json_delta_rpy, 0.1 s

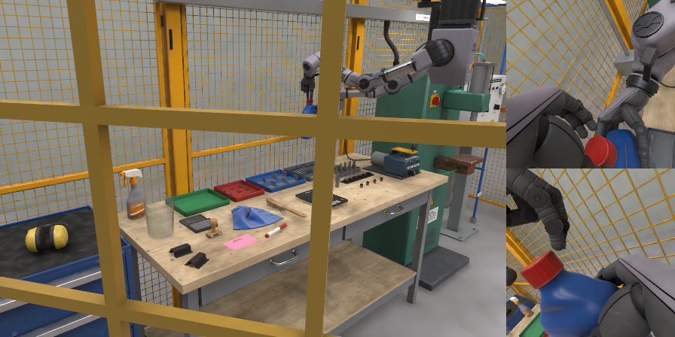R 696 153 351, -3 93 -36, 100 3 0, 51, tips 15 13 124, 23 79 125, 5 79 125, -14 79 122, -34 78 109. L 695 158 453, 1 0 -100, -51 86 -1, 46, tips 20 -16 124, 23 -78 125, 5 -77 125, -12 -41 58, -28 -40 53. Base. Camera -307 2221 731, 54 -79 -30, -83 -56 1

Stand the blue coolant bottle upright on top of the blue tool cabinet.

{"right": {"grip": 0.38, "index": {"index_x": 0.0, "index_y": 0.9, "index_z": 0.5}}, "left": {"position": {"x": -6.0, "y": 1.9, "z": 14.0}, "rotation": {"roll": -0.4, "pitch": -0.7, "yaw": 0.1}, "grip": 0.51, "index": {"index_x": -0.6, "index_y": 1.6, "index_z": 0.1}, "middle": {"middle_x": 0.0, "middle_y": 1.0, "middle_z": 0.0}, "ring": {"ring_x": 0.1, "ring_y": 0.6, "ring_z": 2.4}, "little": {"little_x": -0.3, "little_y": -0.3, "little_z": 1.1}}}
